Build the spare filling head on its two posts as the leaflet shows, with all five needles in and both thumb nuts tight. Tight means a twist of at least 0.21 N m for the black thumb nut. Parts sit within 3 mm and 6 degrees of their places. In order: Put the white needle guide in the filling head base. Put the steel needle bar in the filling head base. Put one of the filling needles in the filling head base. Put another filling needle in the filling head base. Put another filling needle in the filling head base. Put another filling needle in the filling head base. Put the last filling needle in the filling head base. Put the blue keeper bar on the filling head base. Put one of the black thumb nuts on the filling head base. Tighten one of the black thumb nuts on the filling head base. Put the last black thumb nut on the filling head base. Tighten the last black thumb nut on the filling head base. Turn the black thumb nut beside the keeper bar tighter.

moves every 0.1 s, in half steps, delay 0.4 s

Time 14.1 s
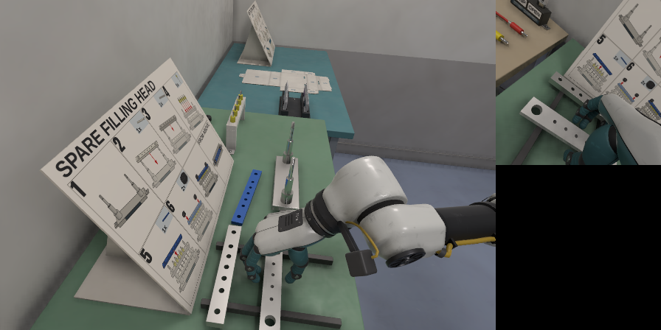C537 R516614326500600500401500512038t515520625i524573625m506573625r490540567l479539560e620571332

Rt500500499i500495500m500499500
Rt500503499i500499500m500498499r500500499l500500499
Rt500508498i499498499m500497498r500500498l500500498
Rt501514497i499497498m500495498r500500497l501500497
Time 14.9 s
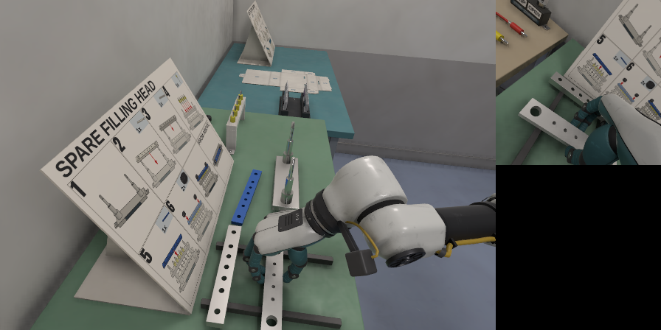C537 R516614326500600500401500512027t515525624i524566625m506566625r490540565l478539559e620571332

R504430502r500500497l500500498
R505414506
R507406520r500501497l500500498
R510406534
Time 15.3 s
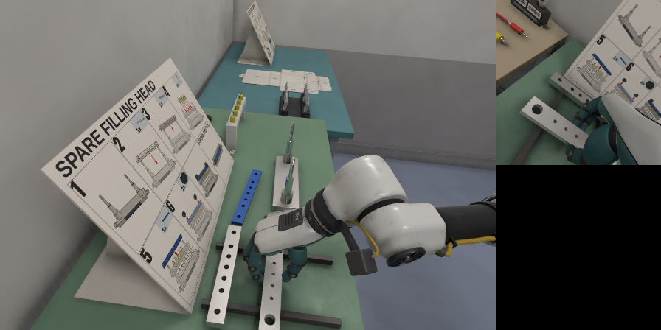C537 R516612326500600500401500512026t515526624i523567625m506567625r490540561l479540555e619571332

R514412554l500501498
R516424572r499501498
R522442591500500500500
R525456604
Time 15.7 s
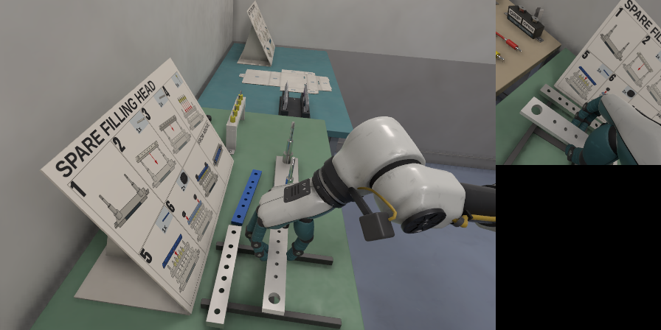C537 R517596329500600500401500512026t515526624i523567625m506567625r491541558l479540553e617570334

R525466612r500502499l500501499
R527470616
R527474616
R527474616
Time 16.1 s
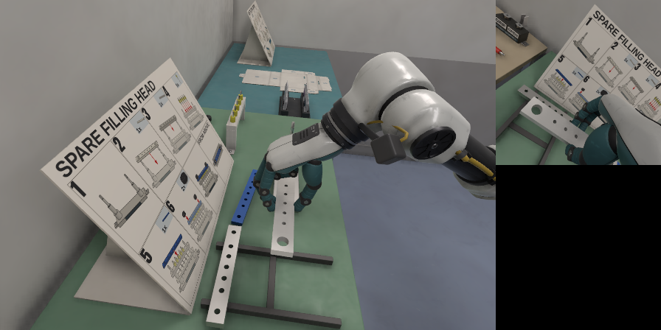C537 R520582344499600500401499512026t515526624i523567625m506566625r490542556l478541551e616569350

R527474616
R527474613
R526486606
R520500590
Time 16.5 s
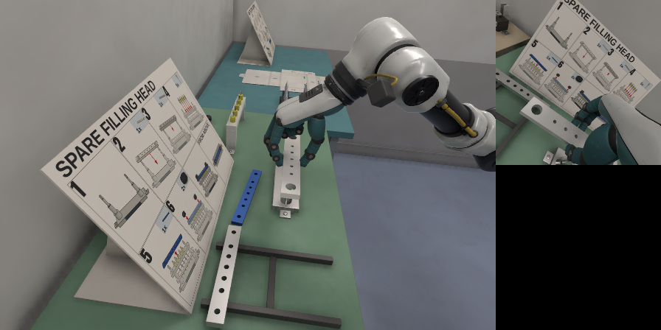C537 R524578368500600500401499512026t515526624i523567625m506567625r490543555l478542550e621563379

R513518557
R506528526
R502522506
hold
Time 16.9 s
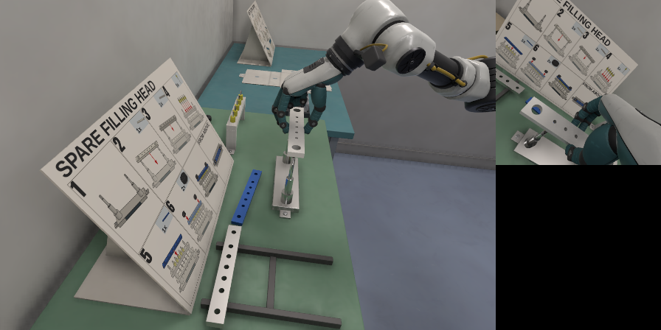C537 R529575390500600500401500512026t515526624i523567625m506566625r490543555l478542550e631545405

R502498499500500500500
R502496499
hold
R499504496
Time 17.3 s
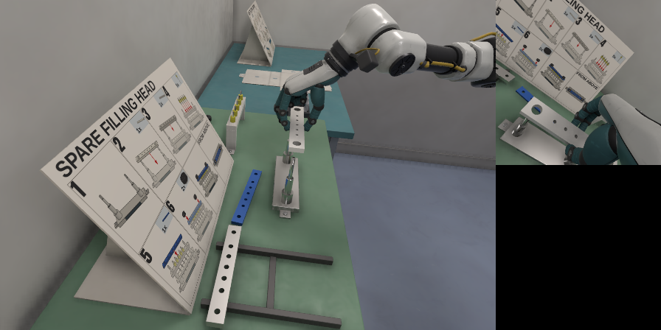C537 R530579395500600500401500512026t515526624i523567625m506566625r490543555l478542550e633543408

R496520493500498500500
R495540494t500511497
R496558495
R499562496
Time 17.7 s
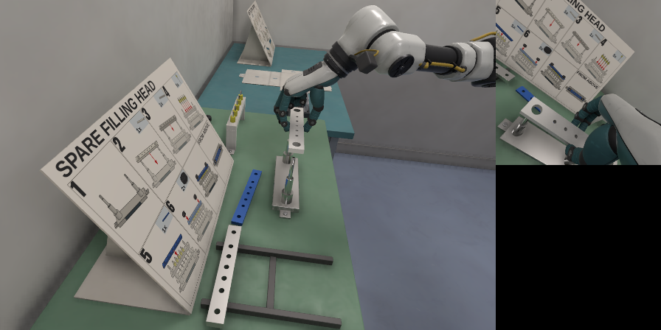C537 R530579396500600500401500512026t515526624i523567625m506566625r490543555l478542550e633543407

R502552496
R503532497
R503514497
hold
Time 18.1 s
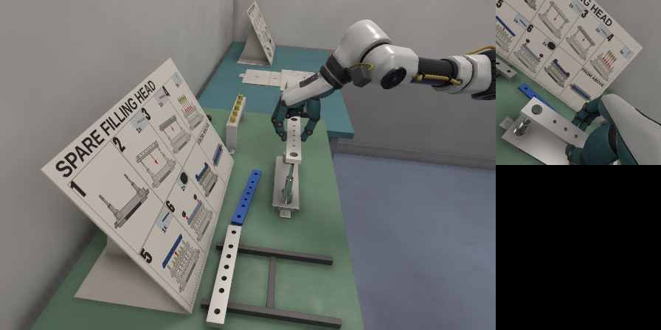C537 R529589395500600500401500511026t515526624i523567625m506567625r490543555l478542550e633552401

hold
R502502499
R502508499501500502500
R502514499
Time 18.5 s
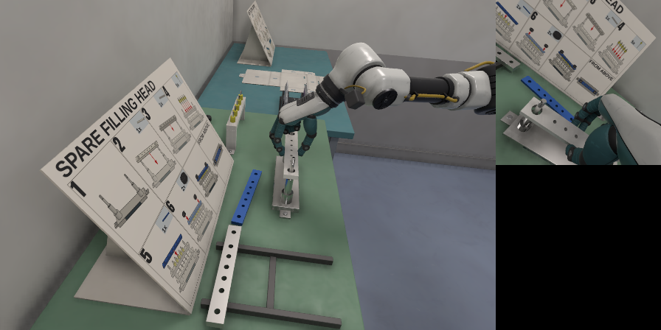C537 R529595395500600500401500511026t515526624i523567625m506567625r490543555l478542550e634554399

R500514497
R500508497
hold
hold
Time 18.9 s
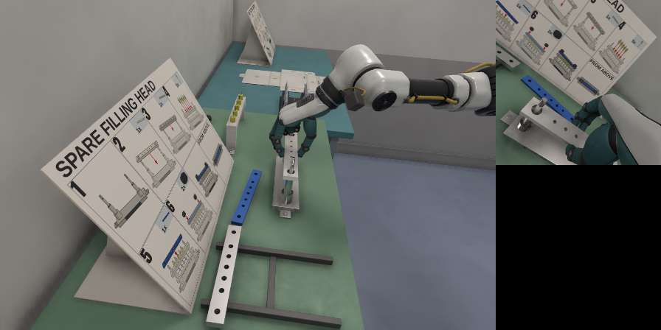C537 R529597395499600500401499511026t515526624i523567625m506567625r490543555l478542550e634555398

R502506499
R502518499
R502530499
R500532497
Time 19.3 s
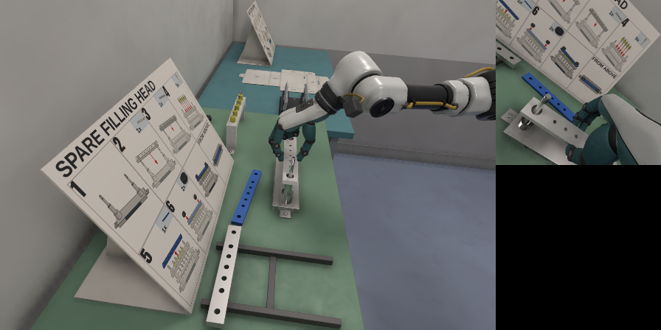C537 R529599395499600500401499511026t515526624i523567625m506567625r490543555l478542550e634556397

R500528497
R502520499
R502510499
hold
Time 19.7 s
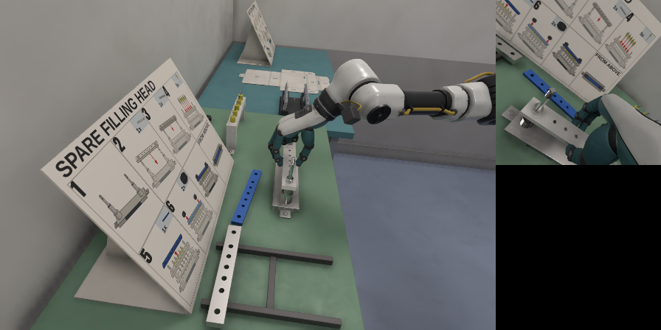C537 R529604395499600500401499511026t515526624i523567625m506566625r490543555l478542550e634559394

hold
hold
R502496499500502500500t500505499i500497499m500497499
Rt500499500i500499500m500499500
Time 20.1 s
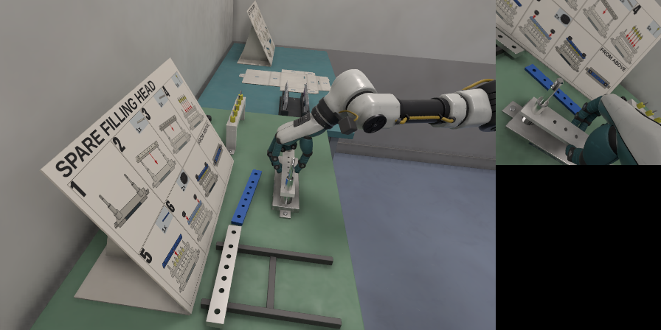C537 R529608395499600500401499511026t515526624i523566625m506566625r490543555l478542550e634560393

Rt500498500i500502500m500502500
R503494497t500496500i500505500m500505500
R503480497t500494500i500508500m500508500r500499502l500499501
R502458499t500495500r500496504l500499503
R500430497t500498500r500499505l501498506
R500408497500498500500r500499503
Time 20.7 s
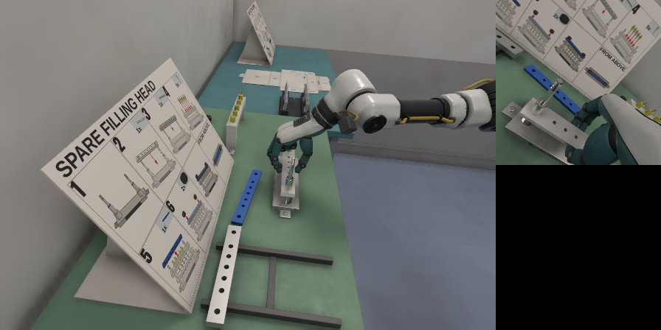C537 R529607395499600500401499512029t515523624i523568625m506568625r490543555l478542550e635560393

R501396494r500501505
R495394488l500500502
R483404464l500500502
R471422441r500500502
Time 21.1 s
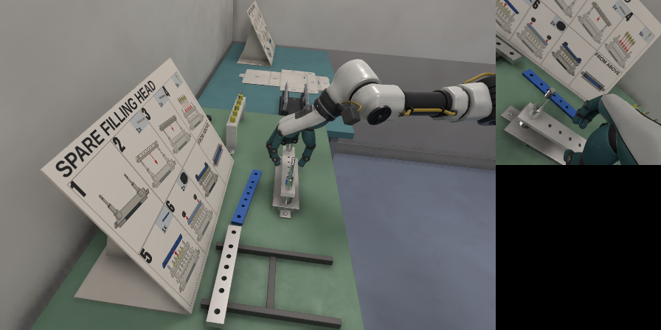C537 R529598395499600500401499512041t515519624i523575625m506575625r490541560l478540555e634555399

R460462418l500500502
R452498405500502500500r500499501
R448528397r500499501
R449538399
